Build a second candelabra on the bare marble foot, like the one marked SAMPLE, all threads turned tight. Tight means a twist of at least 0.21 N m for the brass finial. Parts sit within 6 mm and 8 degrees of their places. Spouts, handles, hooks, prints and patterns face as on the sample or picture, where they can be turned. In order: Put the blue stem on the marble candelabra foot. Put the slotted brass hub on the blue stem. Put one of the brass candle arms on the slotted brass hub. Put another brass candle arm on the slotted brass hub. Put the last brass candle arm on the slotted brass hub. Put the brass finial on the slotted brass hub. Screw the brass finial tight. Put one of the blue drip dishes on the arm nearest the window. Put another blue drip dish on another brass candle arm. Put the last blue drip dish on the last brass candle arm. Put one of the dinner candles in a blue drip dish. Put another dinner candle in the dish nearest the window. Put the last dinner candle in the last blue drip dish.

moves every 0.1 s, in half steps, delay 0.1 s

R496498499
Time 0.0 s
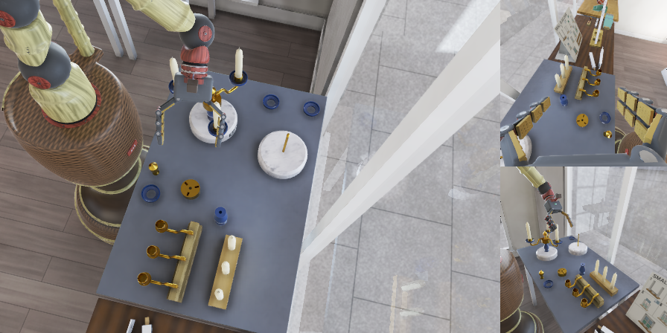C567 R474731363490569428401486500132e401615417

R499506496498498498500
R502520492497492495460
R507544483495484493460
R513566474492476490460
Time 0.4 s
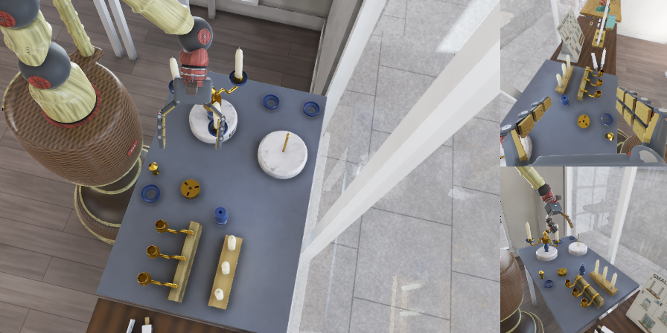C567 R475734362494568427401488497126e402616417

R516586469492472488460
R518598469494470489462
R520604473498472491500
R521606478498474491500
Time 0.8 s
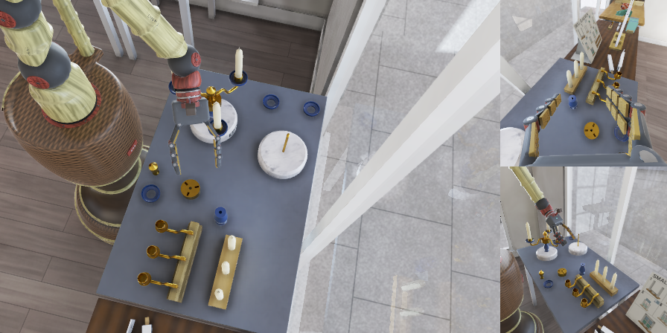C567 R479752356513564425403494479092e410620415

R522606480500476492500
R520606480497478493500
R518594479497480493500
R518580481497482493500
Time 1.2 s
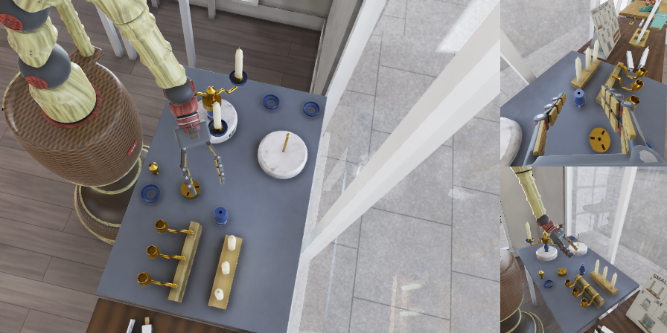C567 R484774352527562426407497464077e427631410

R515558485497486493500
R509538487497490495500
R504520493498494498500
hold
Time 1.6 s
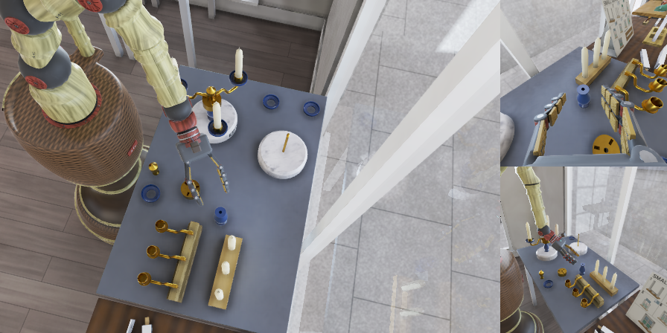C567 R487785349535560428410500456077e437642405

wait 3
R498498498
hold
R496496497
hold
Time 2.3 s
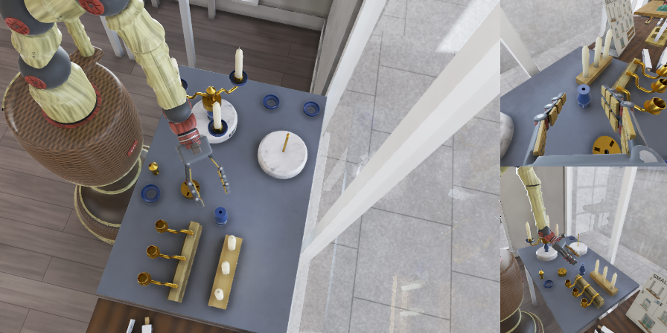C567 R487786349535560428410500456077e438643404

hold
hold
R499508494
R503522486
R506538479
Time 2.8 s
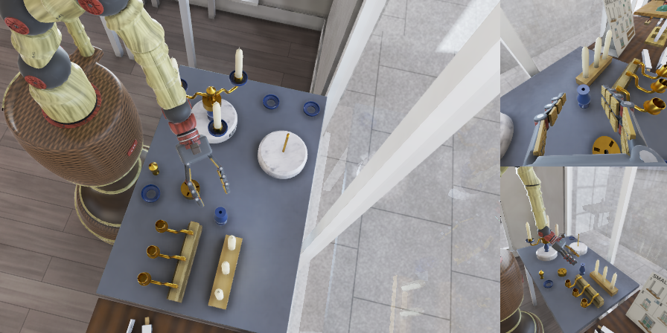C567 R487786348536560428410500456077e438643403

R509548473
R510554471500498500500
R512554472
R509550473
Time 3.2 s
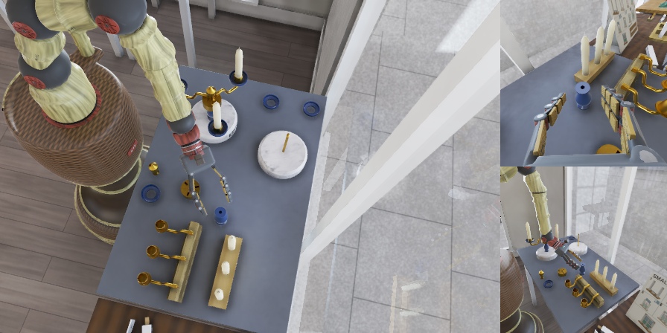C567 R489796343536560428411500455077e445652398

R509544477500500498474
R506530481
R502520488
R499508494
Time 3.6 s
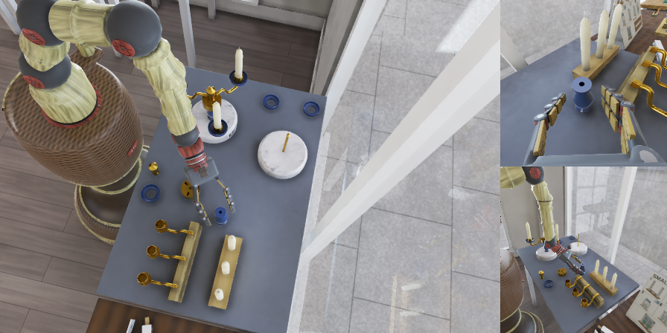C567 R492806339536560428411500455077e451661393

hold
hold
R498496500500500500466
hold
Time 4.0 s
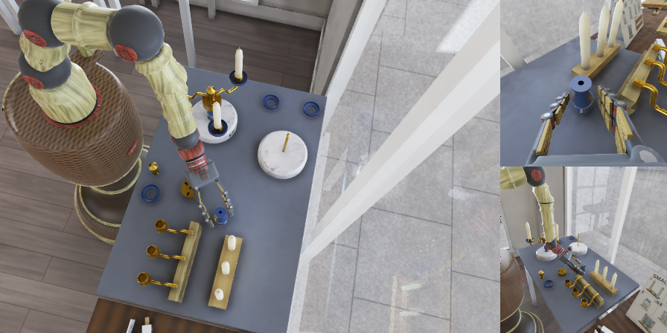C567 R492807338536560428411500455057e451662393

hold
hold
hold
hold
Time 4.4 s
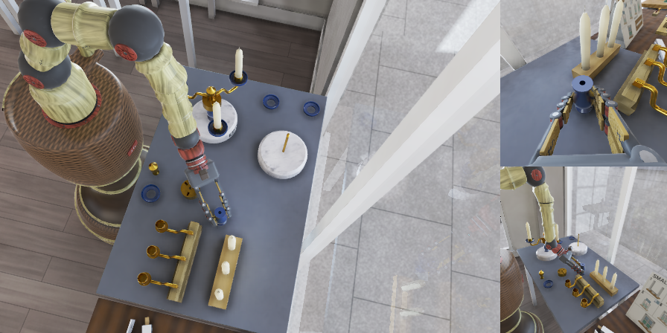C567 R492807338536560428411500455041e451662393

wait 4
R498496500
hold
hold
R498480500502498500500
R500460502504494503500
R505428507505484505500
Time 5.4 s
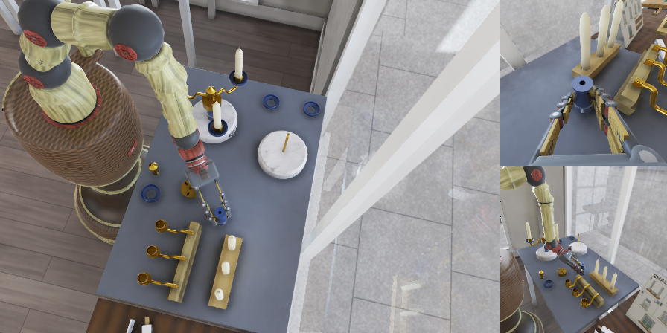C567 R492807338536560429411500455041e451661393

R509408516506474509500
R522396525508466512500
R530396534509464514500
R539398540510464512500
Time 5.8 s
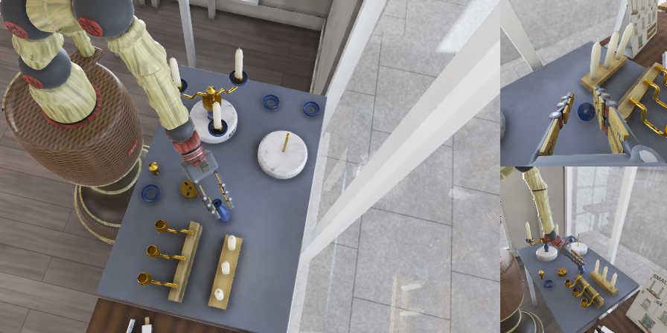C567 R494790341543565438419497441042e437644395

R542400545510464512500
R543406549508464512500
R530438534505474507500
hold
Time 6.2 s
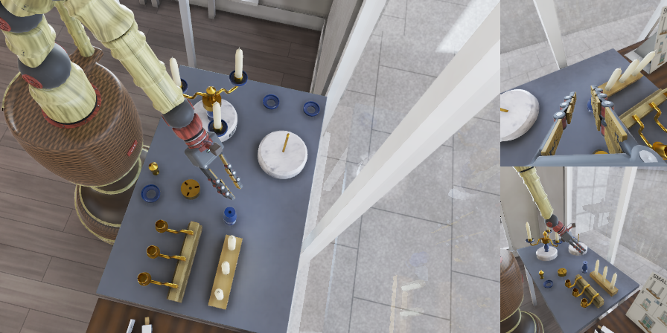C567 R503771350551572453436495423032e420629401

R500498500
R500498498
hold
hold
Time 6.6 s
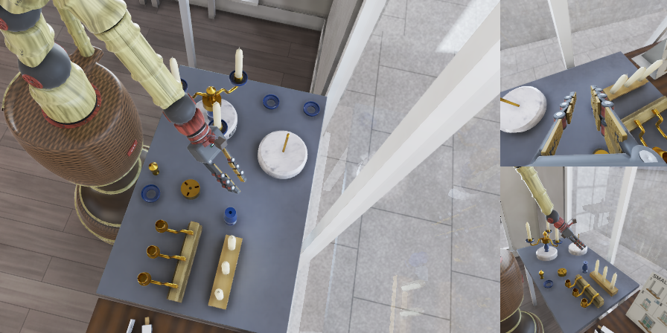C567 R505768352552573457440495420032e418627402

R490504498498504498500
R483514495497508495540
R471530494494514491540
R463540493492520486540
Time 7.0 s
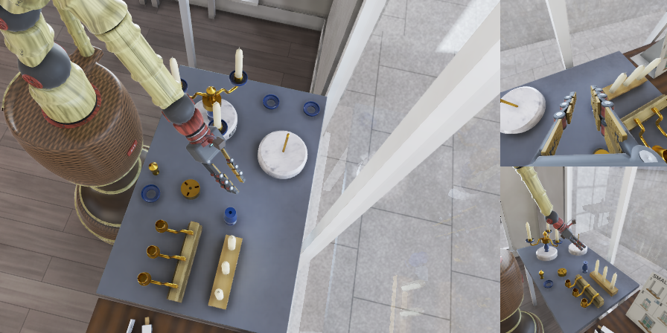C567 R503769352552572455438495421032e418628402

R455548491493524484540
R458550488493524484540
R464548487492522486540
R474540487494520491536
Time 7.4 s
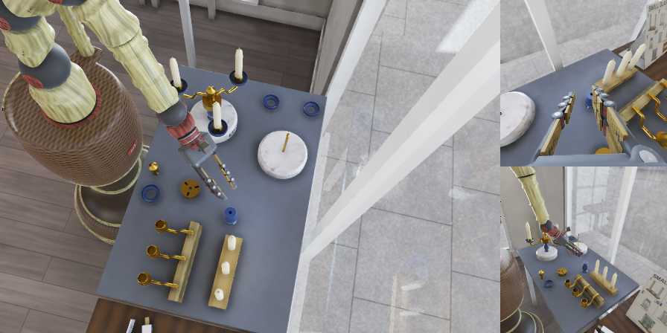C567 R496779350551565443427498432040e426635401

R486526489495514493500
R491516492497508495500
R495506495498504498500
hold
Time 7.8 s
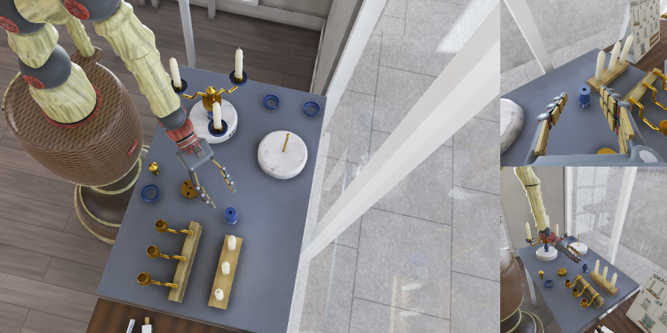C567 R493785348549559436420500440075e433643400

hold
R498498500
hold
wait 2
R501508494
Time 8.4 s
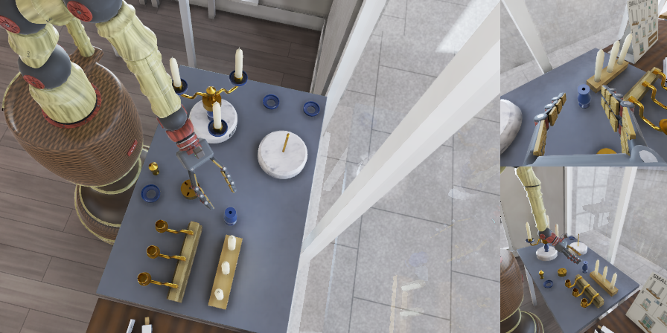C567 R493786348548559436420500440076e434643400

R504522489
R510540482
R517548477
R518554473
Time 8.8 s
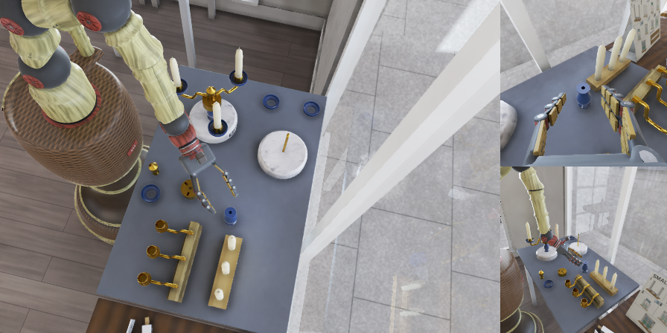C567 R494792345548560436420500440076e438647398

R516554472
R513550476
R512544480500500500474
R509532483
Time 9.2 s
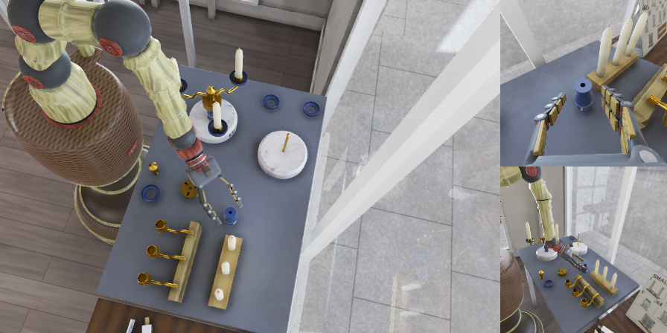C567 R498803340548559436420500440076e446658392

R504520489
R501508494
hold
hold
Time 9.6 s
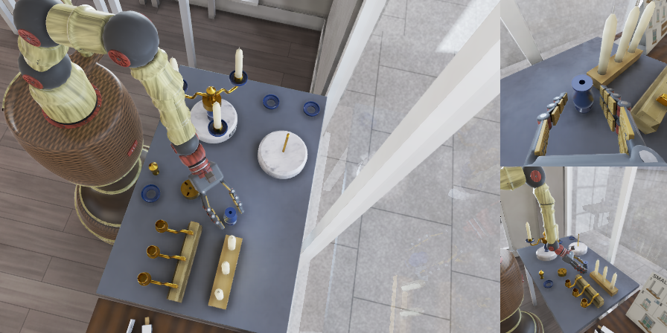C567 R500808338548560435420500440066e449663389

R498496500500500498469
hold
hold
hold
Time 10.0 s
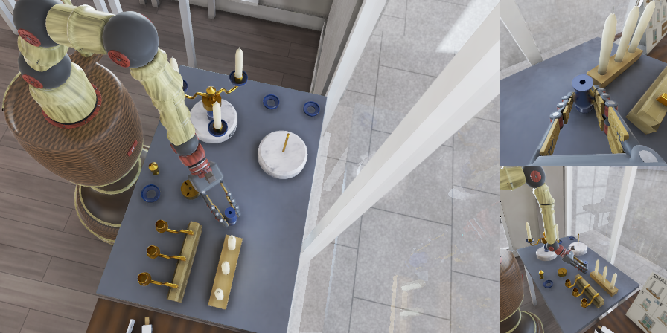C567 R500808338548559435420500440041e449663389

hold
hold
hold
hold
R498480500502498502500
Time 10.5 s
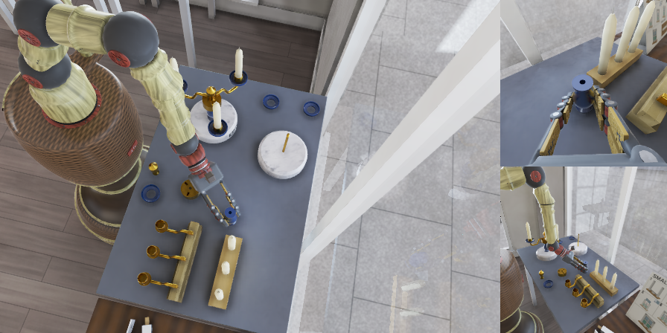C567 R500808338548559435420500440040e449663389

R500460502503494505500
R504428509506486509500
R506408520509476514500
R515390529509470516500
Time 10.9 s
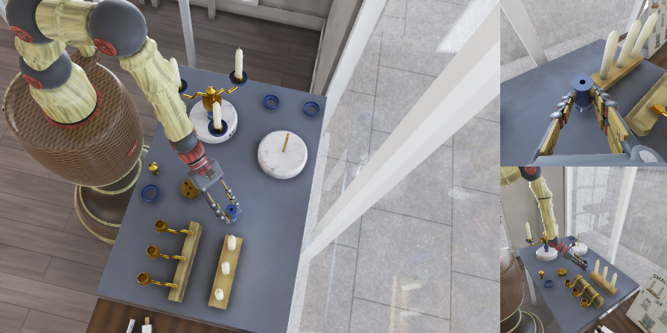C567 R500799340549564441424498435040e443656390

R519386536509470518500
R526386544507468516500
R533388549507466516500
R535394552506466513500
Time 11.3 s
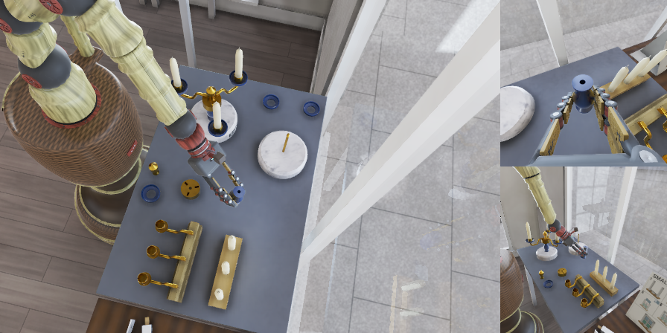C567 R505777348552573456440494420040e426635396

R540394555504464511500
R544400558502462509500
R549404561503460507500
R554414566504460503500
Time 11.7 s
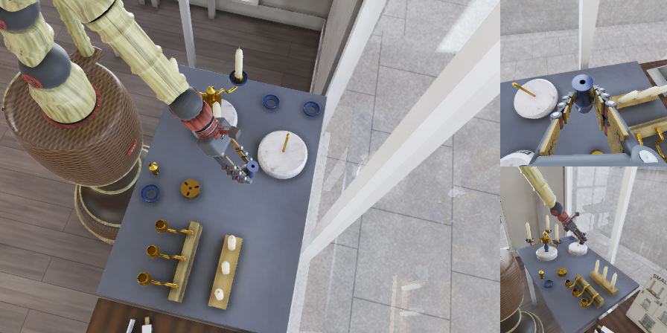C567 R513758359555578471462492408040e413624403

R560422567502458500500e476498518
R560432567501458496500
R562444567504458493500
R563460565504458491500
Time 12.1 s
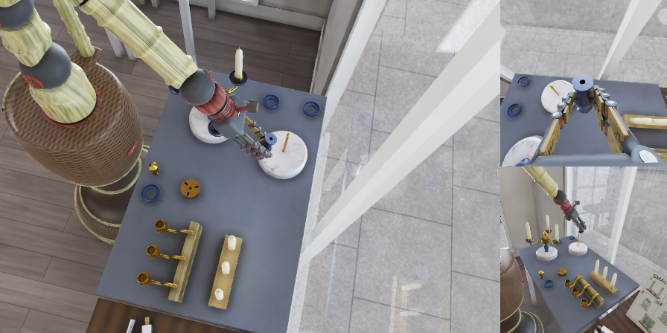C567 R525745372561579488489494401040e407621407

R563474561504458489500
R562492557505460485500
R561506555508462481500
R555522552508464479500
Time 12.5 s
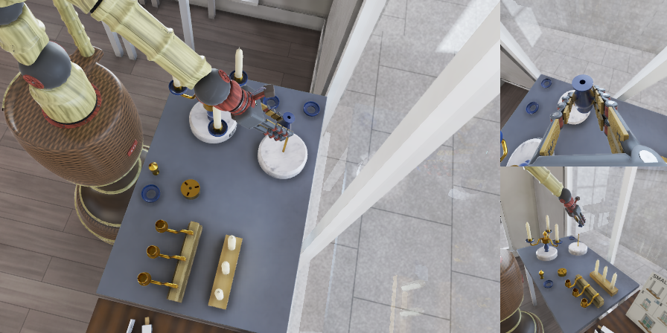C567 R538742385567574509517496402040e409629407

R550532548510466480500
R537540540510470482500
R527542530509476483500
R515536519507482485500
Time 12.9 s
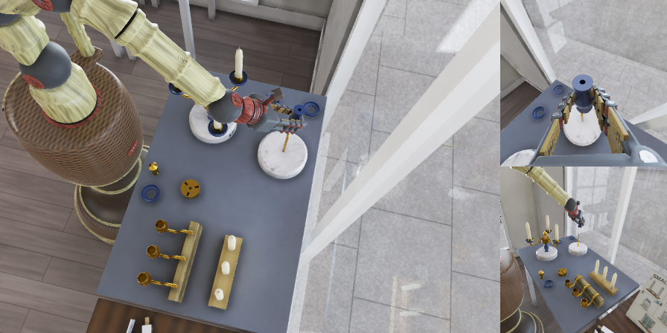C567 R547750394571565529538499408040e417641403

R506524511506488489500
R499510504
R498500502
hold
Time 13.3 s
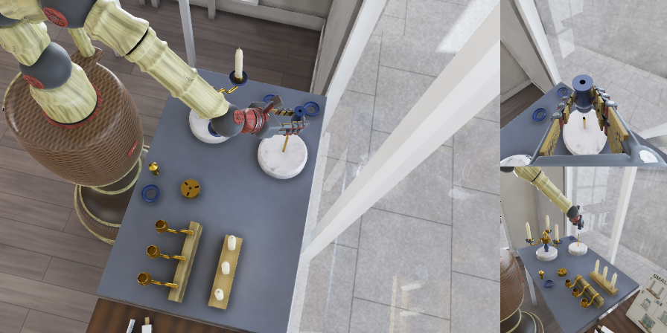C567 R549755396572559536545500411040e421648401

hold
hold
hold
hold
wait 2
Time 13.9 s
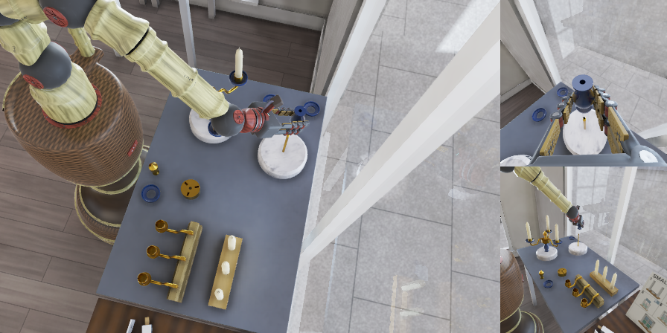C567 R549755396572559536545500411040e422648401

hold
R487506495
R480518490502500500500
R474530489
R478534489
R483532495
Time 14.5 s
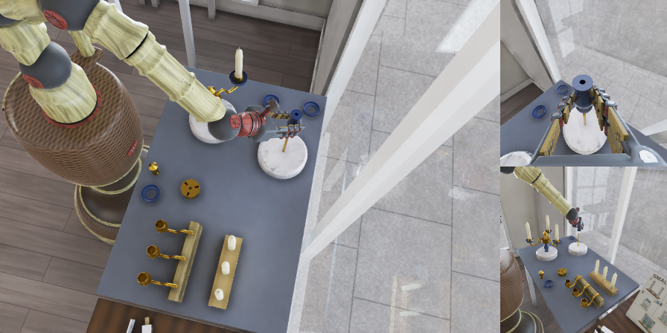C567 R546759395572559536545501411040e421650400

R493522496
R498514498
R498510500
R496506499
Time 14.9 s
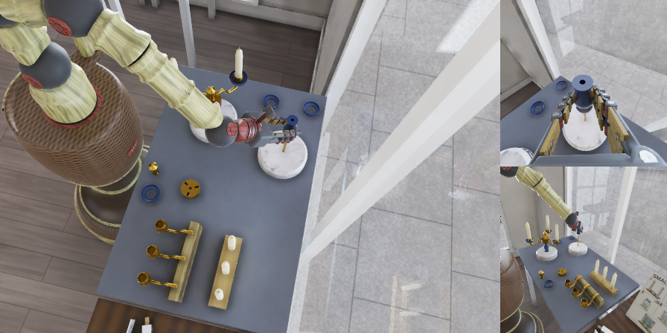C567 R545765394572559536545501411040e423653399

R496504499
hold
hold
hold
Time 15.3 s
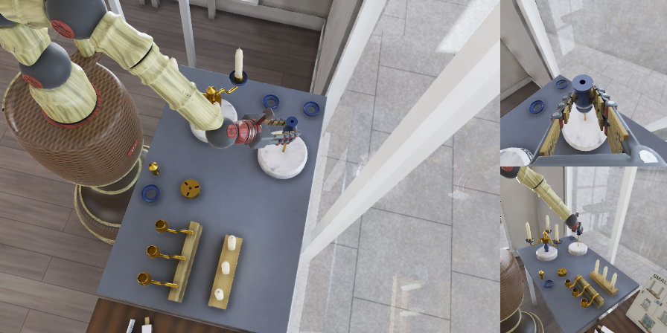C567 R545767394572559536545501411040e423654398

hold
hold
R496508499
R498524500
R498546500
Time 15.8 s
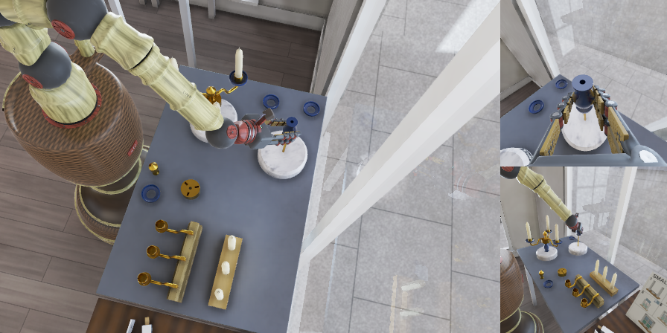C567 R545768394572560536545501411040e424654398

R498556498
R496566499
R496566499
R496564499
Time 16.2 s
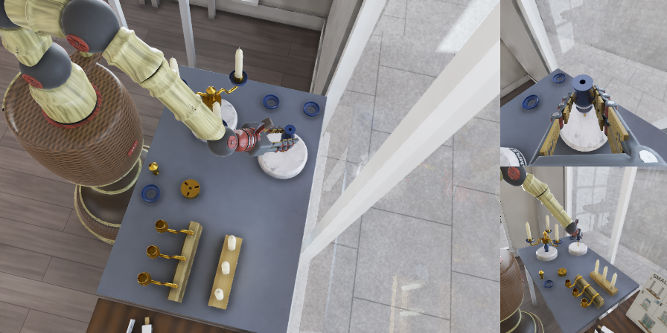C567 R545781394572559537545501411040e428661396

R496560497
R496552497
R496542497
R496528499
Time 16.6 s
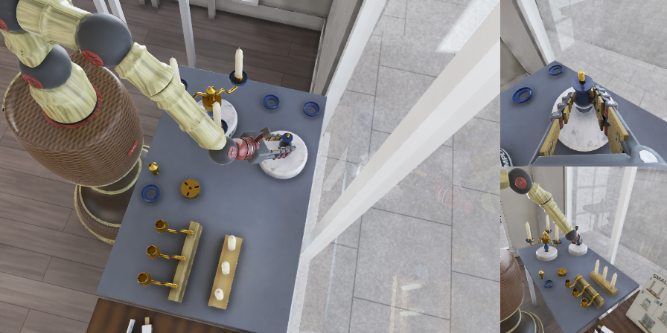C567 R545793394572559537545501411040e433670394

R498518500500500500518
hold
hold
hold
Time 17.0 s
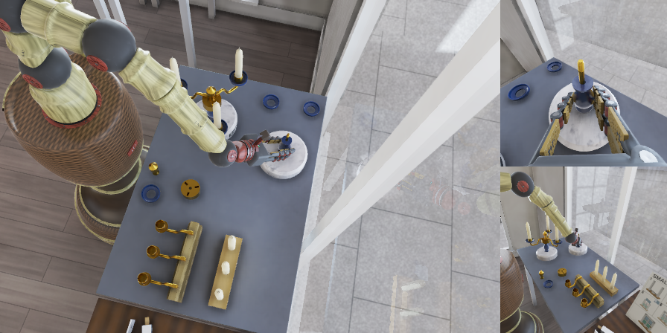C567 R545797394572559536545501411040e434673394

hold
R496498499
hold
hold
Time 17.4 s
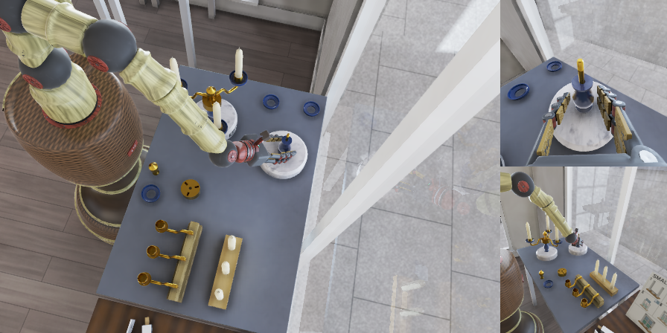C567 R545797394572560536545501411058e434674394

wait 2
R485486493
R470474486
R454460477
R440452472
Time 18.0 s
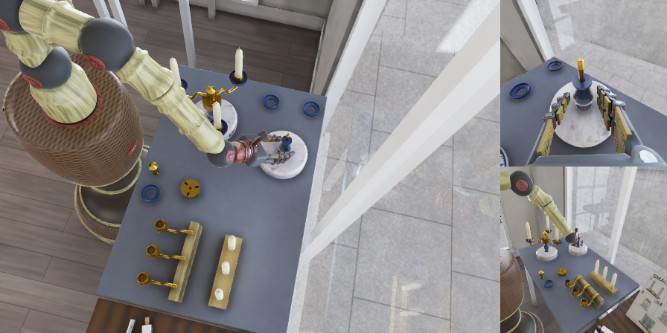C567 R543796393572560536545501411058e432672394

R428450459
R416452451500498502500
R407460443499498504500e448464484
R404470440497498506539e446470483
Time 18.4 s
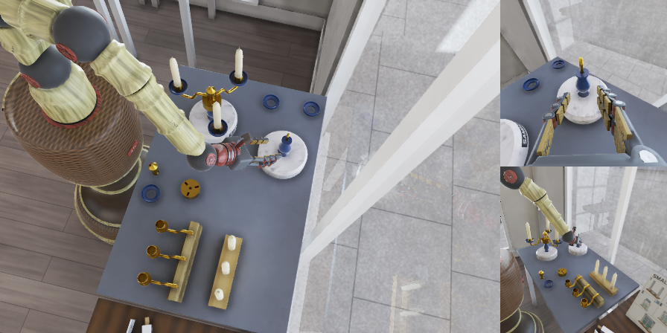C567 R529786386572560536545501411058e422663392

R400482440497498506500
R400488440499498506500
R397496443499498506500
R397498445499496506500
